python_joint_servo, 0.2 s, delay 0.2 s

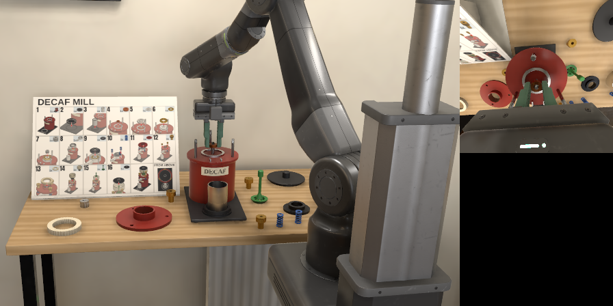R joints -27 42 75 0 63 28, 581 192 174, 0 0 -100, -1 -100 0, 23. Torso joints 491. Base. Camera -926 435 652, 93 -18 -32, -18 -98 3
arm.servo_j([-0.469, 0.730, 1.306, 0.002, 1.102, 0.481])
arm.gripper.move(0.023)
torso.move(0.491)
base.move(0.000, 0.000, 0.000)

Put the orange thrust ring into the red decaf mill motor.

arm.servo_j([-0.469, 0.746, 1.314, 0.003, 1.080, 0.481])
arm.gripper.move(0.017)
